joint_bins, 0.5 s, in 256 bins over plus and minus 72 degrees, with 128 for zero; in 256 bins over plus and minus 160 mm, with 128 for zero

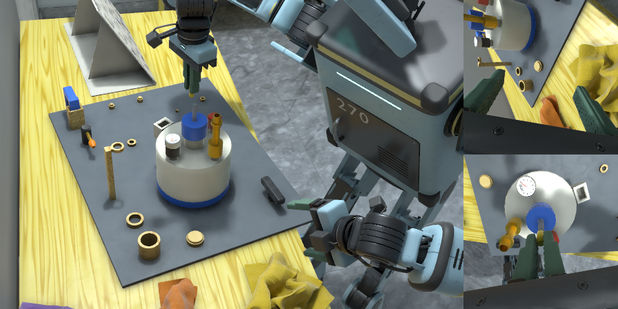R joints 153 57 -105 114 -64 98 63, 412 -280 1134, 0 -1 -100, -11 -99 1, 9. L joints 94 52 -65 110 117 -64 45, 459 106 1034, -7 -78 -62, 5 62 -79, 90. Torso joints 430. Base. Camera 1127 541 1911, -54 -52 -67, -73 68 6

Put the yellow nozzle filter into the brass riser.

125 114 132 133 132 119 145 15 128 128 128 128 128 128 128 209 128 128 128 128
